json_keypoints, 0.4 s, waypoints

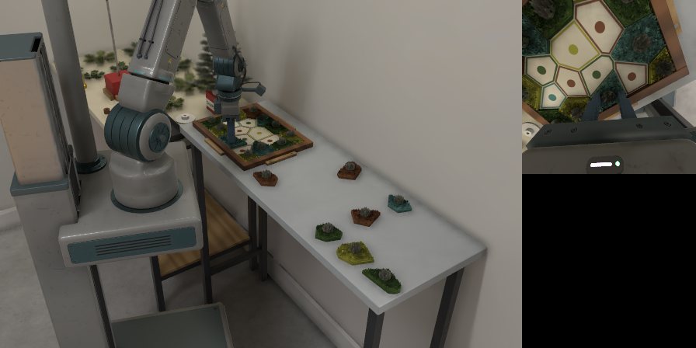R 309 312 813, 0 0 -100, -14 -99 0, 32. Camera 96 -1091 1621, 17 81 -55, 98 -21 -1
{"arm": {"points": [309.3, 312.3, 933.0, 312.8, 338.0, 813.0, 305.6, 286.5, 813.0]}}

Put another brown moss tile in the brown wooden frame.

{"arm": {"points": [313.6, 305.9, 956.2, 317.3, 333.8, 836.2, 309.5, 277.9, 836.2]}}
